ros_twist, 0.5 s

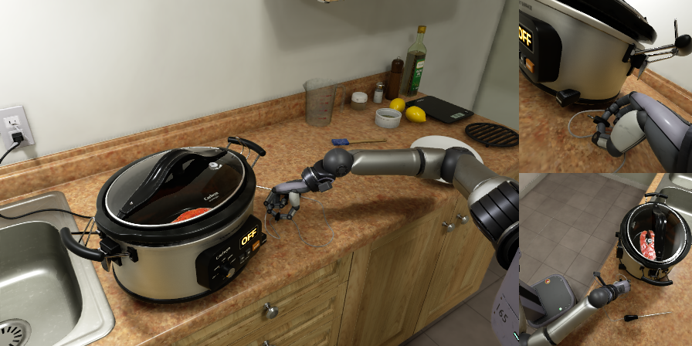R 465 -389 957, 30 38 -88, 90 -41 14, 2, tips 15 28 91, 16 47 91, 5 38 53, -9 36 47. Camera 539 401 1597, -3 -84 -54, -100 3 1

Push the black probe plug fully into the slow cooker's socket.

twist: {linear: {x: 0.007, y: 0.027, z: 0.023}, angular: {x: -0.47, y: -0.28, z: 0.43}}
gripper: {position: 0.000}
thumb: {thumb_x: 0.000, thumb_y: 0.000, thumb_z: 0.000}
index: {index_x: 0.000, index_y: 0.000, index_z: 0.000}
middle: {middle_x: 0.000, middle_y: 0.000, middle_z: 0.000}
ring: {ring_x: 0.000, ring_y: 0.000, ring_z: 0.000}
